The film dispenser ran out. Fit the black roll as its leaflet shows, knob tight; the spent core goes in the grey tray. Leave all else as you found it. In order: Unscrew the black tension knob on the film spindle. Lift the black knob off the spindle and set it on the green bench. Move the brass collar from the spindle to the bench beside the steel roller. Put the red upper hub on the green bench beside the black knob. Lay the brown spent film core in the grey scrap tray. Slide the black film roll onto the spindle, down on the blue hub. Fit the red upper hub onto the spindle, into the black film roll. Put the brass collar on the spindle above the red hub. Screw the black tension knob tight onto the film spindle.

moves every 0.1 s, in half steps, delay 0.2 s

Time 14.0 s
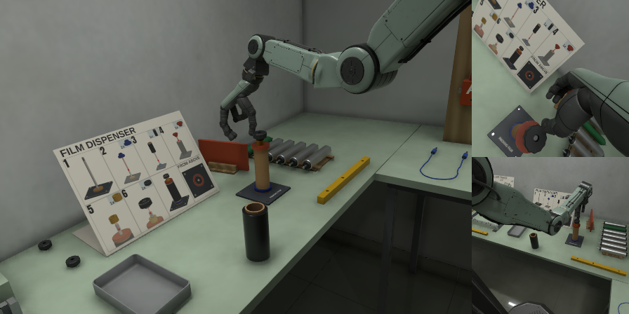C521 R499582508518598491412520542047t515528648i531594650m509595649r487549579e568529435

R519502482500506500500t500488501
R525502491t497488501
R527500499500504500500t495490500
R527500506499504502500t494492500
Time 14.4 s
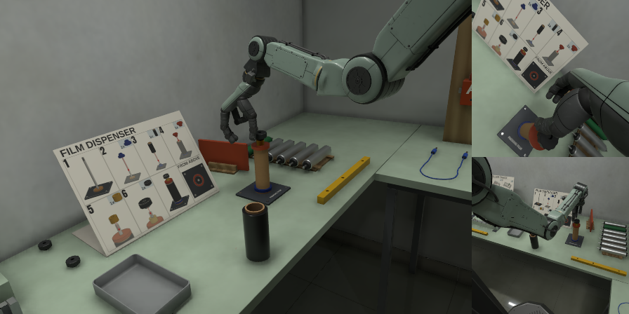C521 R500583502518598491414520546054t529522649i531594650m509595649r487549579e570534430

R524500511500504500500t492495500
R521498519t491498500
R518498524500502500500t490502499
R510498528502504501500t490505499
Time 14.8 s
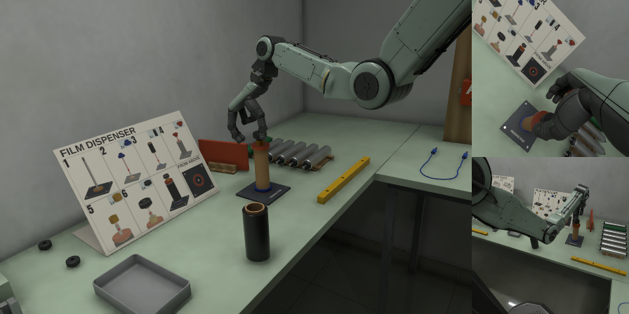C521 R505583502518598490415520549065t527511649i531594650m509595649r487549579e573536429

R502498530502504501500t491508499
R493498529t495510500
R486498524500504500500t498511500
R481498518t502510500
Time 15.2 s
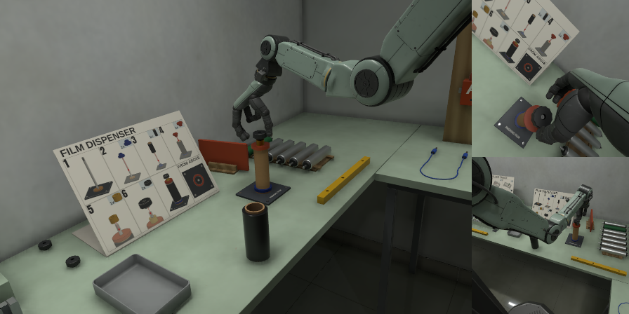C521 R508583507517598490417520552067t516509648i531594650m509595649r487549579e573534431

R476498511502504501500t504510500
R473498501502504501500t506508500
R472498491500504500500t508507501
R475500483500504500500t510504501
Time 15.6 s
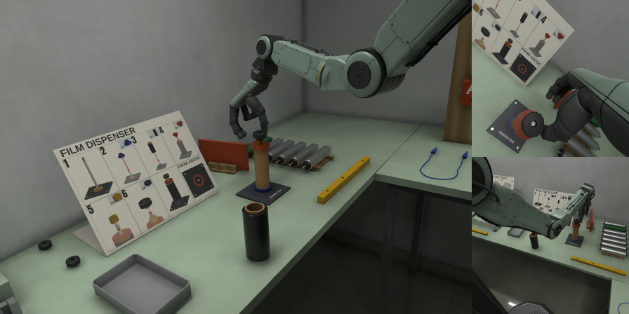C521 R505583512517598489418520554060t511516648i531594650m509595649r487549579e571531435

R479502477500506500500t512500501
R488502471t514495501
R497504469500506500500t513490502
R507504471t508486502
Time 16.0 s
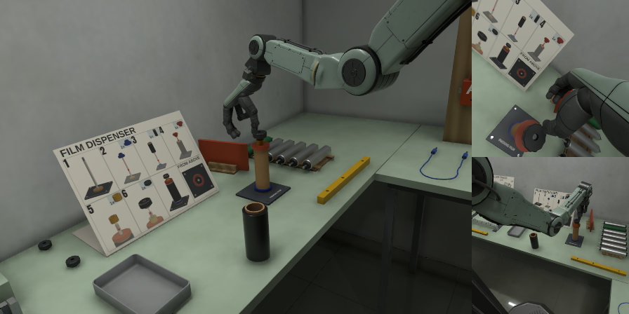C521 R500582510517598489420520556047t514529647i531594650m509595649r487549579e568530434

R515504477501504503500t502485501
R521502483501504503500t498486501
R525502491500504500500t495488500
R527500499500504500500t494492500
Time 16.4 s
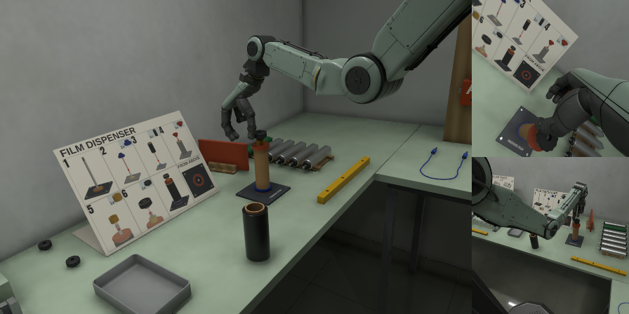C521 R499582505516598488421520558052t529524649i531594650m509595649r487549579e569534430

R526500505500504500500t493495500
R526500512500504500500t492499500
R524500518t490501499
R518498524500502500500t490505499
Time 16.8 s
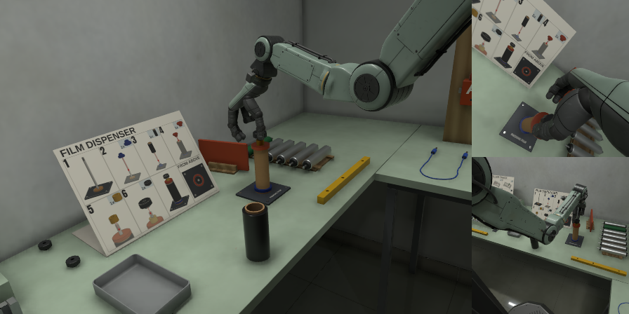C521 R504583503515598488423519561065t528511649i531594650m509595649r487549579e573537427

R510498528500504500500t491507499
R500498529500504500500t494509500
R492498526500504500500t498511500
R486498522t501511500
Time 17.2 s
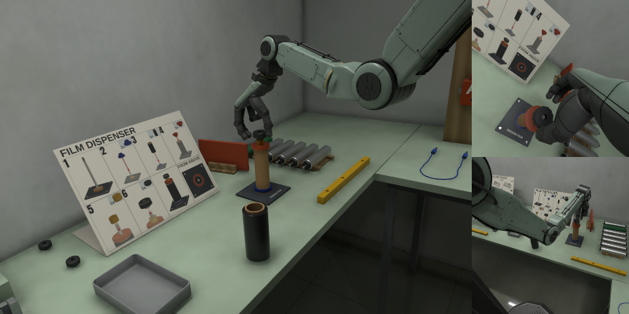C521 R509583507515598487425520563067t517508648i531594650m509595649r487549579e574536429

R481498518500504500500t504511500
R475498510502504501500t506510500
R471498500502504501500t508508500
R472500491500504500500t510505500
